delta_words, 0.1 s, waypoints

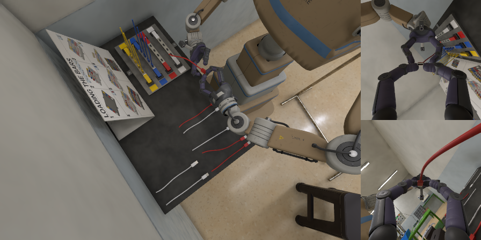R 82 657 369, 6 -48 -88, -44 78 -45, 36, tips 0 -26 146, 0 26 146. L 93 648 347, -42 21 88, -48 77 -41, 8, tips 0 12 130, 0 -12 131. Base. Camera 860, 0 97 25, 100 0 0

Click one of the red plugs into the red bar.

R right 2 down 1 tipnear 2 cw 3 tipright 2 open 1i500501500 L left 1 near 1 tipaway 4 ccw 3 tipleft 3 close 8t500495496i500511493 B500500499
